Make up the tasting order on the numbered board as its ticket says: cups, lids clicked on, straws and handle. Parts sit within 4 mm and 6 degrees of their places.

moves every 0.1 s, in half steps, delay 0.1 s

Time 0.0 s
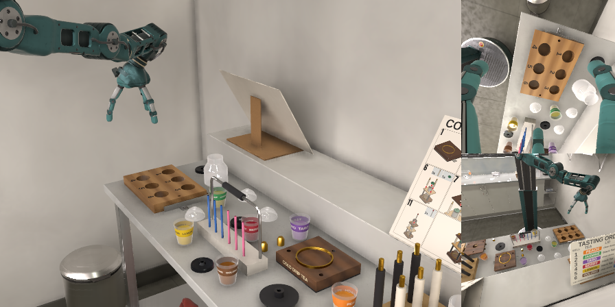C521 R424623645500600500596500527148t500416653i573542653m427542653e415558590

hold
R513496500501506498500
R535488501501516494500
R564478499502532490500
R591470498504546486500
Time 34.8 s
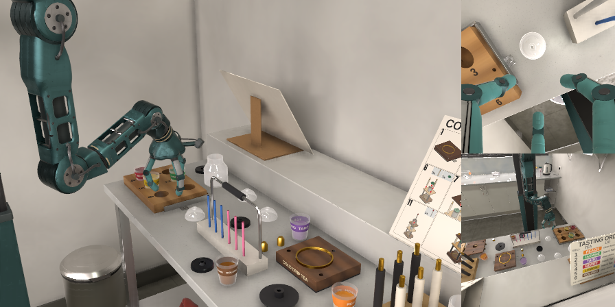C521 R453661590503600502451503413072t500456653i539522653m462522653e398621528

R528500378497538497500
R532502378497538497500
R539502382495536496500
R547502383495536496500
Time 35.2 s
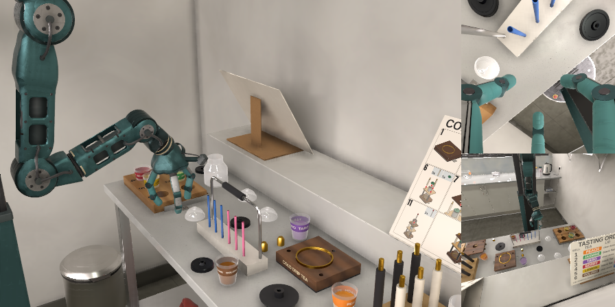C521 R459660563506600500428504430072t500456653i539522653m462522653e385619524

R557506387497536497500
R564508391496534498500
R571510394495532497500
R577514399495530497500
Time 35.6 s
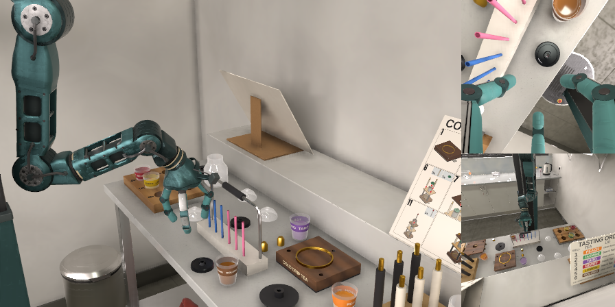C521 R470661539507600497413505451072t500456653i539522653m462522653e387620532

R579518411496526498500
R575520424496522498500
R558518445496516498500
R541514464497510497500
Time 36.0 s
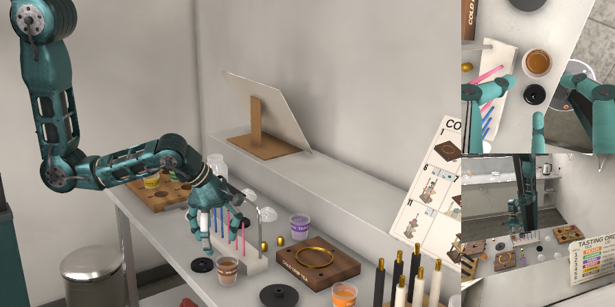C521 R486665520507600494405504469072t500456653i539522653m462522653e402621532

R521508483
hold
R500500500
hold
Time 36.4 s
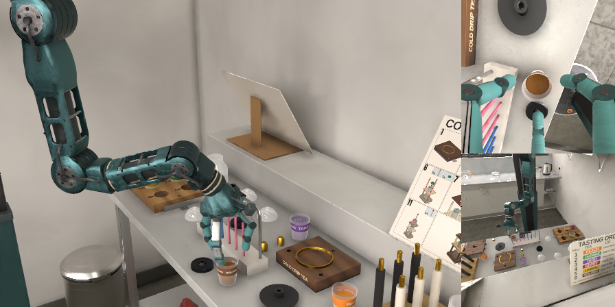C521 R492667515507599493404505474072t500456653i539522653m462522653e407621531

R500504500
R499520502
R501536503
R501542503
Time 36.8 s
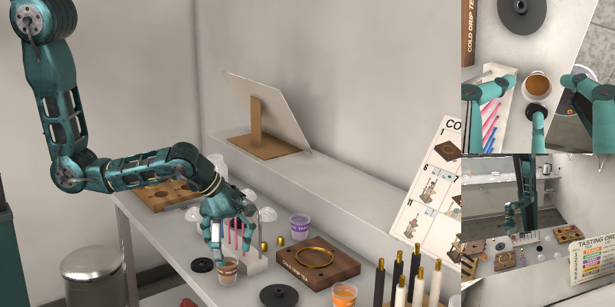C521 R492669515508599492404505474072t500456653i539522653m462522653e407621531

R499536502500500500500
R498522499
hold
R500500500
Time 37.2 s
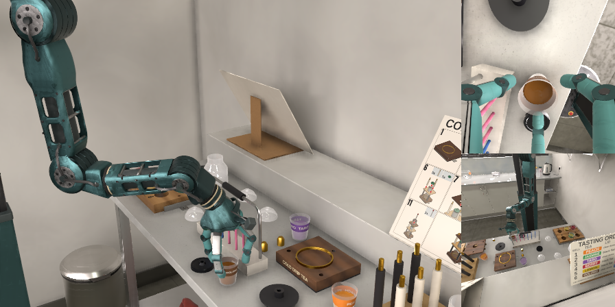C521 R492676515507599493404505474072t500456653i539522653m462522653e406621531

hold
hold
hold
Rt500506500i495497500m505497500
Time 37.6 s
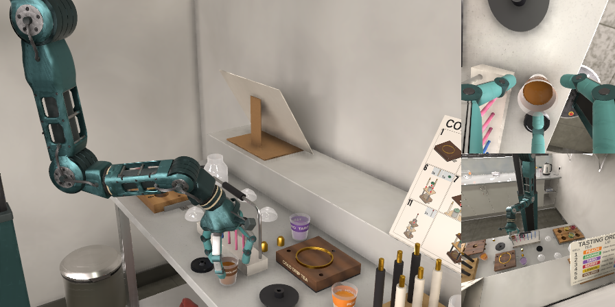C521 R492676515508599493404505474072t500456653i539522653m462522653e406621531

Rt500512500i490494500m510494500
Rt500513500i489494500m510494500
Rt500508500
Rt500505498i494497498m505497498
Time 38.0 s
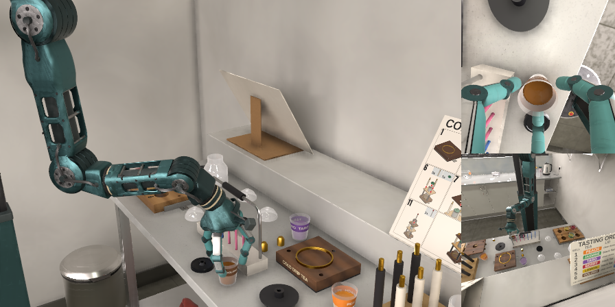C521 R492676515508599493404505474054t500466653i531518653m470517653e406621531

Rt500508498i490494497m509495497
Rt500510497i488493496m512493496
hold
R499488502
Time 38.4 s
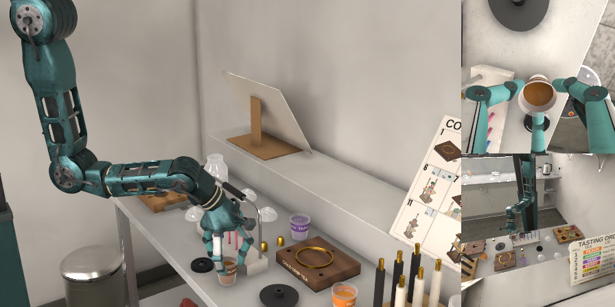C521 R492676515508599493404505474045t500470652i527516652m473516652e406621531

R496468505
R483450517500496500500i490494496
R464440539500488500500
R448444564500480500500
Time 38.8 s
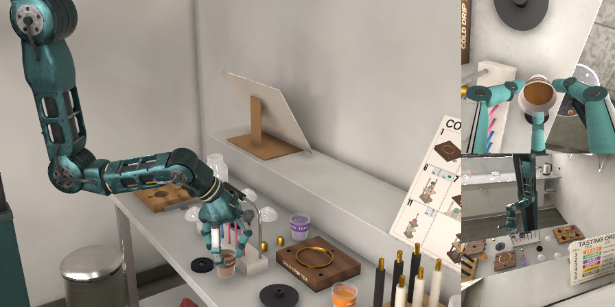C521 R491671516508599492404506473045t500470652i527515652m474515652e405621532

R436456585499474502500
R433472597499470502500
R435486602502466501500
R441494607502464501500
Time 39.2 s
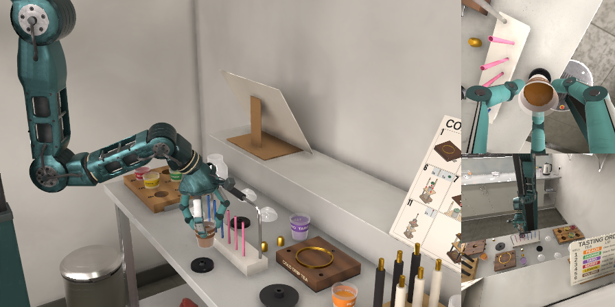C521 R477660534509599493411505455045t500470652i527515652m474515652e393621532

R447500610502462501500
R451504612502460501500
R453508615502458501500
R457508617502458501500
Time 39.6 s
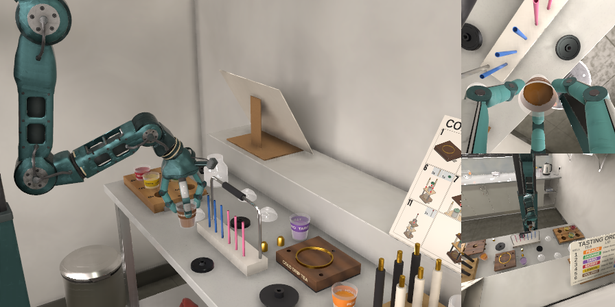C521 R465659558511599496427505432045t500470652i527515652m474515652e386619526

R459510618503458503500
R461510618503460503500
R461510618502462501500
R461510618502462501500
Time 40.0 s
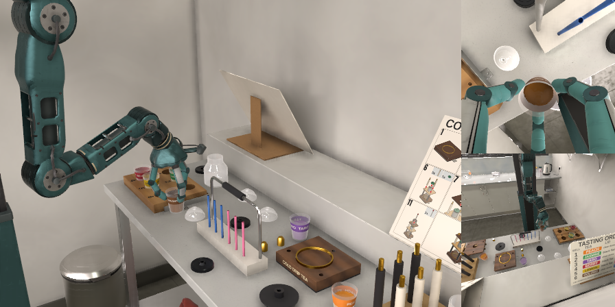C521 R456661583511599499451504413045t500470652i527515652m474515652e394620525

R459510618504464502500
R459508613504468502500
R459508607502472501500
R466508588502478501500
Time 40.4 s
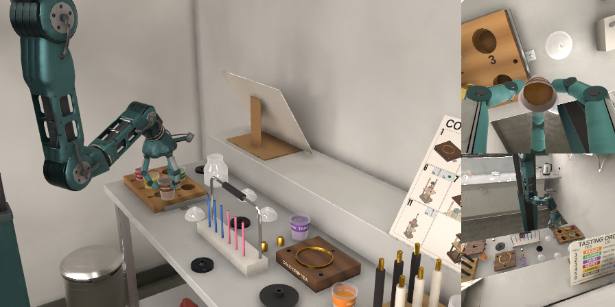C521 R447663608510599502475504403045t500470652i527515652m474515652e403621534

R475504563502484501500
R485502537
R493500515502496501500
hold
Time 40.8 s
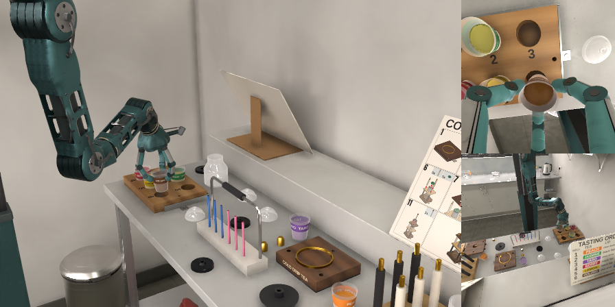C521 R442664622510599503487504401045t500470652i527515652m474515652e407620543

R500500500502500501500
hold
hold
hold
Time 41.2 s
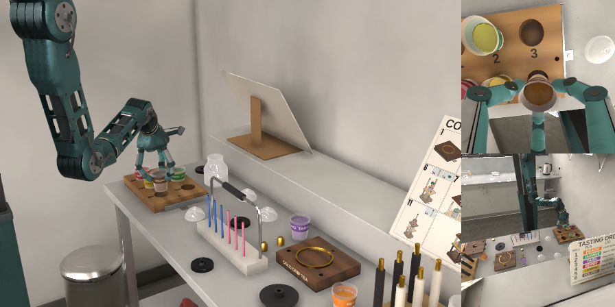C521 R441665622510599504488505401045t500470652i527515652m474515652e407620543

hold
hold
R502512501499500502500
R502526501
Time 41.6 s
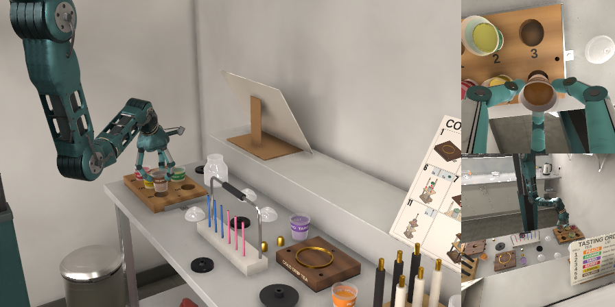C521 R441665622510599504488505401045t500470652i527515652m474515652e407620543

R501530503501500503500
R500530500i491494497m510493496
R500528500i491494497m510493496
R500524500i491494497m510493496
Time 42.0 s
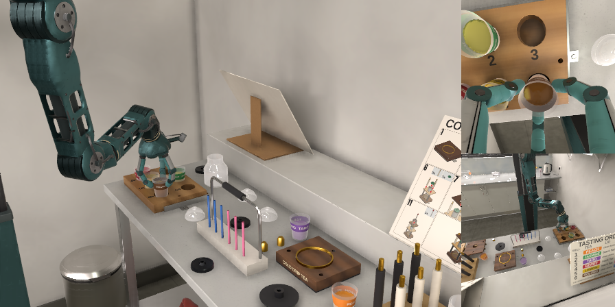C521 R441670623508600504488505401045t500470652i527515652m474515652e407620543

R500514500i491494497m510493496
Rm510493496
Ri491494496m510493496
Ri491494496m510493496
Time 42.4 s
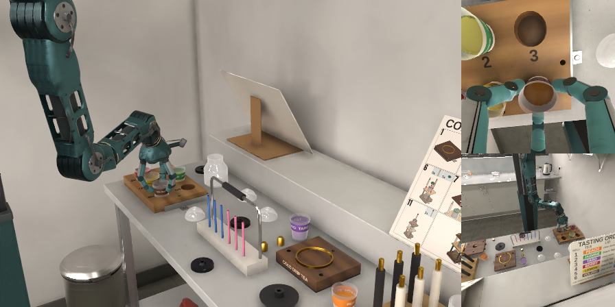C521 R441674623508600504488505401045t500470652i527515652m474515652e407620543

Rt500506498i493495498m507494498
Rt500502499i498498499m503498499
Rt500499500i501500500m499500500
Rt500499500i501501500m499501500
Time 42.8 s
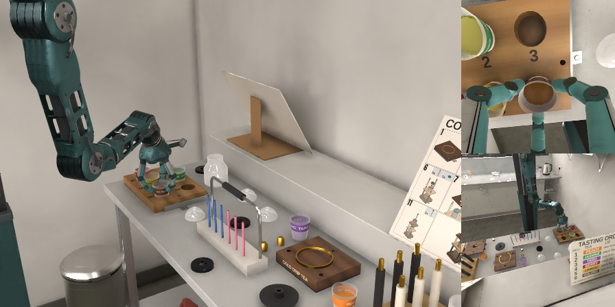C521 R441674623508600504488505401045t500470652i527516652m473515652e407620543

Rt500498500i501501500m499501500
Rt500498500i502501500m498501500
Rt500494500i505503500m495503500
Rt500489500i509505500m490506500
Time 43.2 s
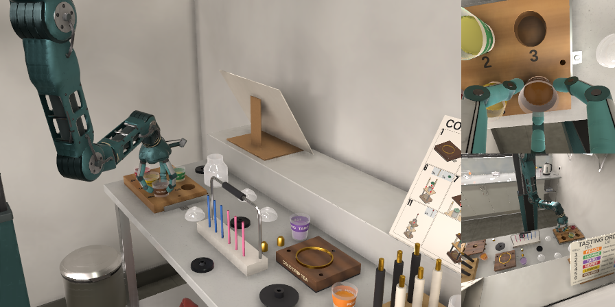C521 R441674623508600504488505401050t500467652i529517652m471517652e407620543

Rt500490500m492505500
hold
hold
hold
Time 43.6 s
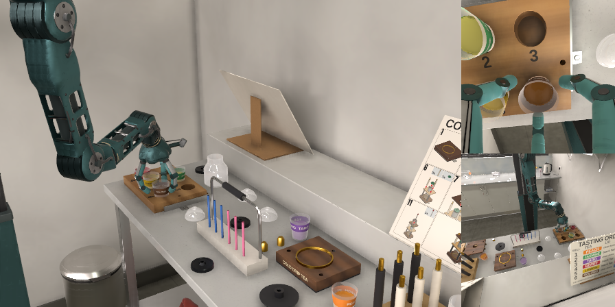C521 R441674623508600504488505401070t500457652i537521652m463522652e407620543

hold
hold
R500496500
R501482498
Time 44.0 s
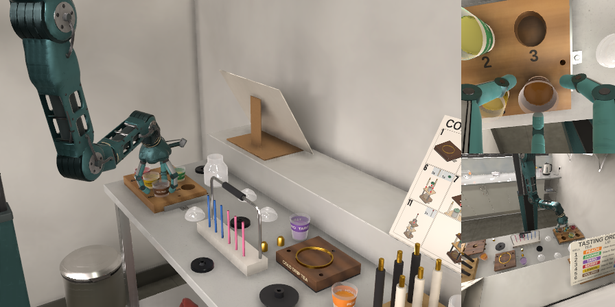C521 R441674623508600504488505401071t500456652i538522652m462522652e407620543

R507466494
R531454481
R555448468499502502500
R576446456
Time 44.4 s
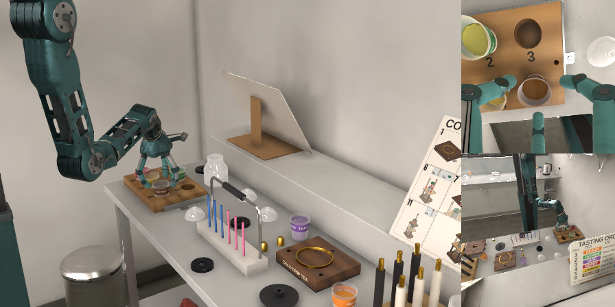C521 R444668621508600504488505401071t500456652i538522652m462522652e408620543

R591448445497504501500
R599454442497504501500
R600458441497504503500
R602458441497504503500
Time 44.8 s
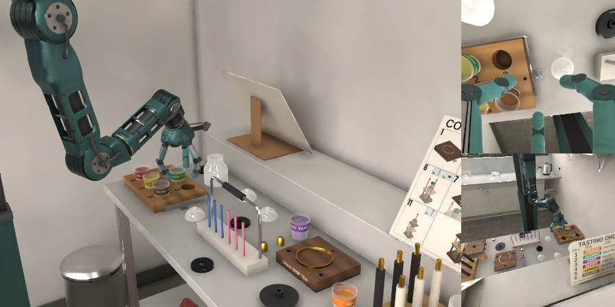C521 R463656610507600504485505401071t500456652i538522652m462522652e413619544

R603460440497504503500
R603464440499504502500
R601464439499504502500
R601464439497506503500
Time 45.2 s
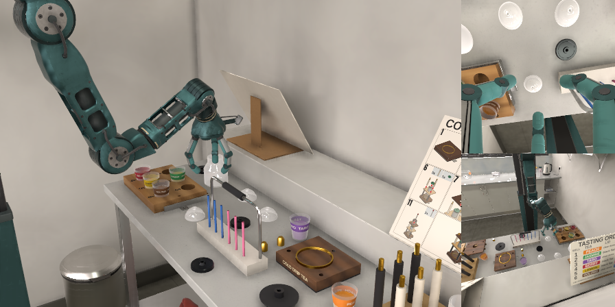C521 R485648596505600503482503402071t500456652i538522652m462522652e427616547

R603466440497506503500
R603468440499504502500
R603470440499504502500
R604472438497504501500
